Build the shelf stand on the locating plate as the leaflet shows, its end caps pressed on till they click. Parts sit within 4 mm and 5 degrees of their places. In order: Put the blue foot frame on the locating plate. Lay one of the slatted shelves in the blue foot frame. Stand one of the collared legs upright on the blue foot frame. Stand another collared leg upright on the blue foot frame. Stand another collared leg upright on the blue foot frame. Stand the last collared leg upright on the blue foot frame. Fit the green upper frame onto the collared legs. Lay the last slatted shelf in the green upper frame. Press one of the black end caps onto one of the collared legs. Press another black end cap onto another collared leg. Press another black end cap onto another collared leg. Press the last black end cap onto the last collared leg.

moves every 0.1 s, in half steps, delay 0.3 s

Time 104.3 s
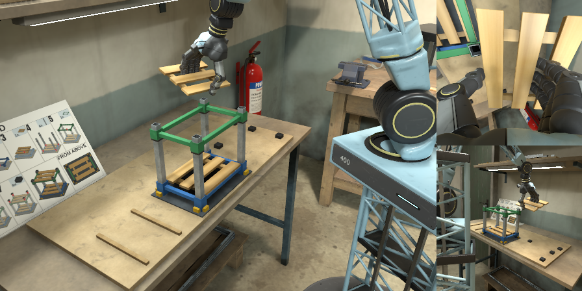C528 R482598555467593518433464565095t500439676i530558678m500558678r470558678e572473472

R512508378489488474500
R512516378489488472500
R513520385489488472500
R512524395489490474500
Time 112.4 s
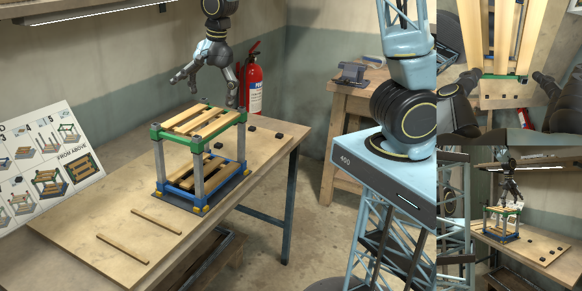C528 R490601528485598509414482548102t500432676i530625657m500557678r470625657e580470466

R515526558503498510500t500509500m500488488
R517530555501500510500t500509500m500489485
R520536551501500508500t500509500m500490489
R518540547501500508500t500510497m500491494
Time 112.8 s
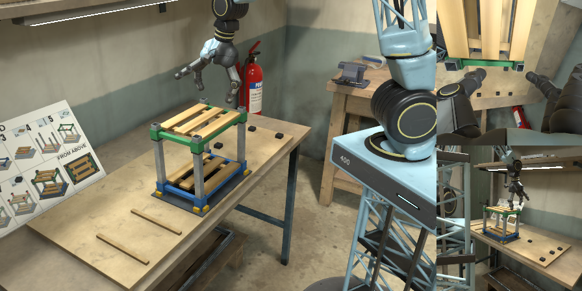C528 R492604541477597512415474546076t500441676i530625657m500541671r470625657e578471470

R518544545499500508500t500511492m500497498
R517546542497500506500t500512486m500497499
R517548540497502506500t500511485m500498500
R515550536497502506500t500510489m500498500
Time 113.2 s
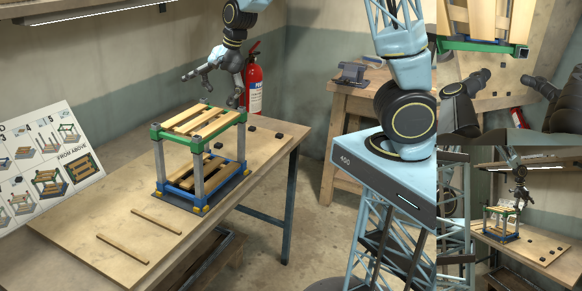C528 R496612551472595511417470546054t500453673i530625657m500530661r470625657e574473477

R516552532496502503500t500508494
R514554532494500501500t500500503i500499501m500493497r500498502
R510556530494500501500t500494504i500500499m500499500r500501500
R509558527494502499500t500497500
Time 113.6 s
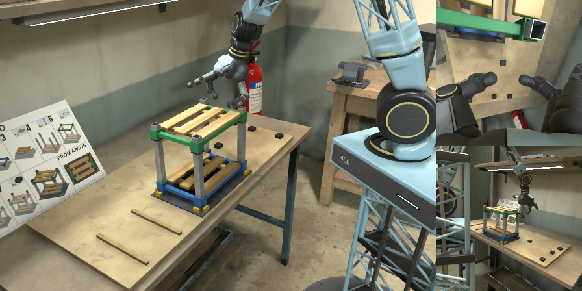C528 R499623559469595509418468548039t500467658i530625657m500529660r470625657e568477486

R507558525494502497500t500502497i500501499m500503501
R501560522493502495500t500504497
R497560522491502493500
R491560519489502491500t500503500i500503497e439548533
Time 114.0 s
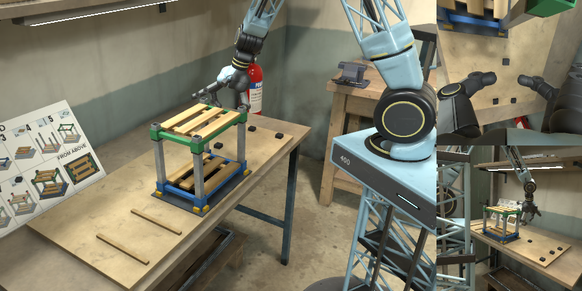C528 R501635565470595505418471550039t500464659i530621660m500527660r470625657e561483497

R488560515490502487500t500503500i500503497
R484562512490502485500
R482560512490502485500t500502500
R479556507490502485500
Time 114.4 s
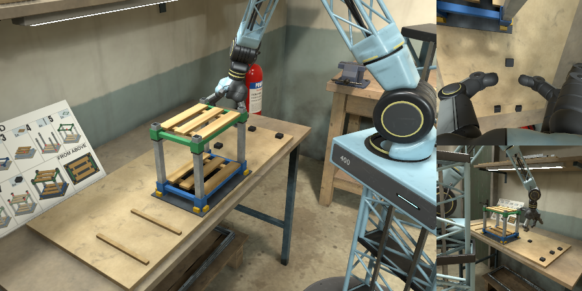C528 R499648569477597498417481553037t500468658i530622659m500528660r470624658e549493504

R479548503492502485500
R484538502494502487500
R490528501495500491500
R494522499497500496500
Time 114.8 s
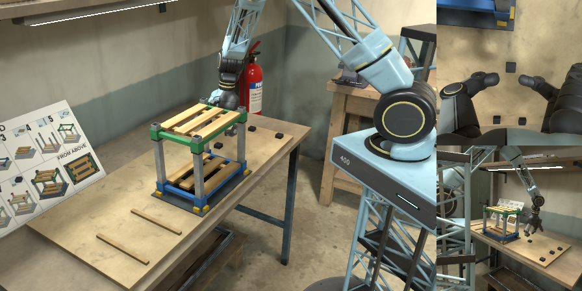C528 R496660571488599491417495555035t500469658i530622659m500528660r470624658e536505508

R498514500
hold
hold
hold
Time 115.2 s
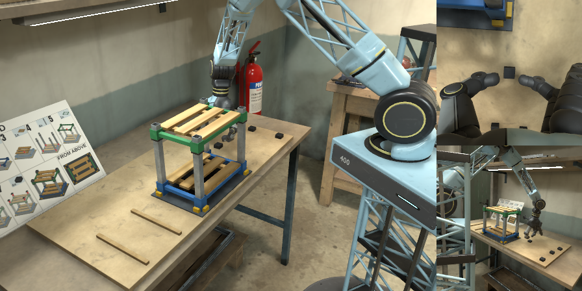C528 R494665571493599488417501555035t500469658i530622659m500528660r470624658e531510510

hold
hold
R500514500
R500528500502500500500
R502534500
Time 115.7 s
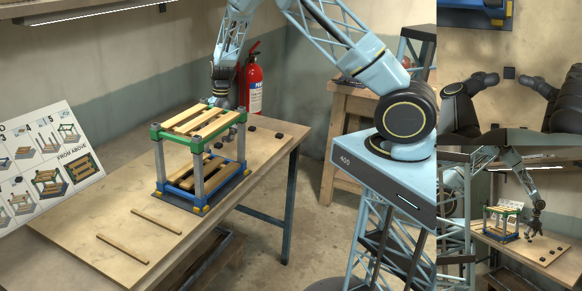C528 R494665571492599488417500555035t500469658i530622659m500528660r470624658e531510510

R502530498
R500522500
R500516500
R500510500
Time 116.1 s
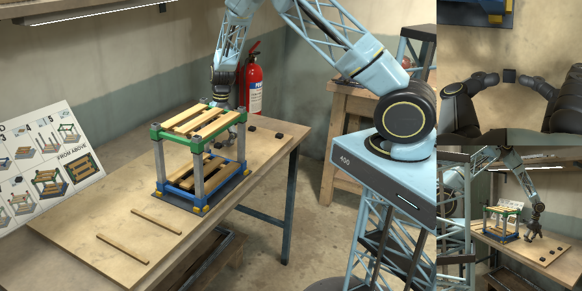C528 R494671571492599489417500555035t500469658i530622659m500528660r470624658e529513512

Rr500502498
hold
hold
Rt500503500i500503497m500497501r500500499
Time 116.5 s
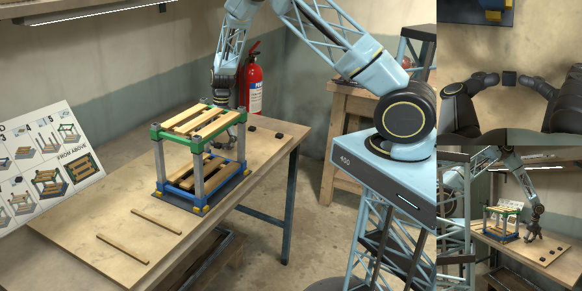C528 R494673571492599489417499555035t500470658i530622659m500528660r470625657e529514513

Rt500506500m500494500
Rt500509500m500490500
R502502498t500502499i500502498m500496499r500501499
Rt500507496i500499500m500487494r500498502
Rt500512493i500496503m500479488r500495505
R500496498t500514493i500494505m500478487r500491508
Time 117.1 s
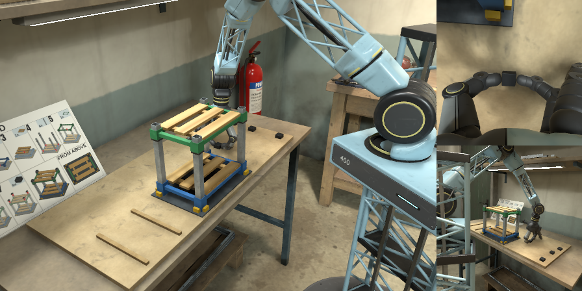C528 R494673571492599489417499555024t500475658i530621660m500522660r470623659e529514513

R500484498t500515493i500494504m500477488r500490508
R502468500t500515493i500496503
R502450500500502500500t500512495i500495503m500481491r500491507
R504428499501502504500t500509497i500493504m500486494r500495503
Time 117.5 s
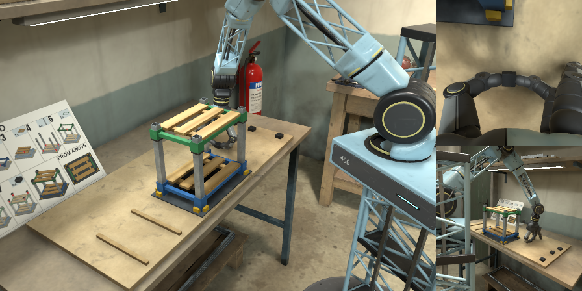C528 R494673571492599490417499555020t500476656i530613666m500520658r470620661e529513512

R513404494503500510500t500506498i500495503m500490496r500497502e553430466
R517386490504500517500i500494503e566420456
R518382484503502521500i500494503m500488494r500497502e579416452
R517386478505502521500t500508496m500486493r500498501
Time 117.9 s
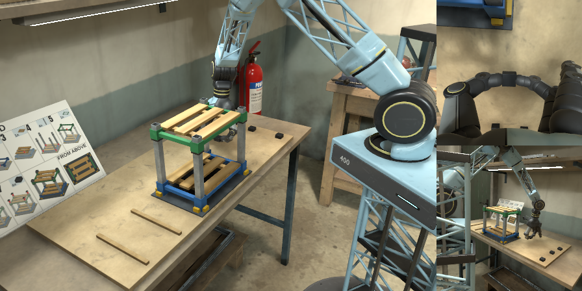C528 R495661571490599490417497556021t500477657i530606671m500521659r470608670e536503507

R512390471508502519500t500510495i500495502m500483491r500499500
R507390463508502519500t500509496i500495502m500486493r500499500
R493394445508502517500t500507497i500495502m500488494r500497502
R483400431510502515500t500506498i500496502m500489495r500495503
